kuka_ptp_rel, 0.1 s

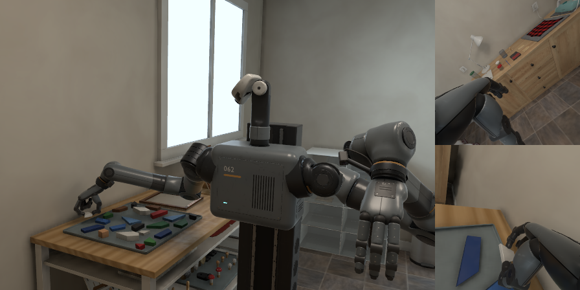R joints -46 28 68 100 61 -67 -8, 40 -764 50, 1 1 -100, 62 -78 0, 14, tips 17 25 108, 26 66 109, 6 44 65, -13 41 58. L joints 12 73 23 129 74 -98 34, 480 371 316, 0 0 -100, -100 0 0, 96, tips 17 13 122, 29 -106 123, 6 -107 125, -18 -107 121. Torso joints 624. Base. Camera 1166 393 603, -89 -43 -15, -44 90 3

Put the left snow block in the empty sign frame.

R: PTP_REL {A1 -0.37, A2 -2.67, A3 0.38, A4 2.53, A5 -5.63, A6 -0.76, A7 7.78}
R: GRIP(10.2)
L: PTP_REL {A1 0.00, A2 0.00, A3 -0.03, A4 -0.05, A5 -0.02, A6 0.03, A7 -0.03}
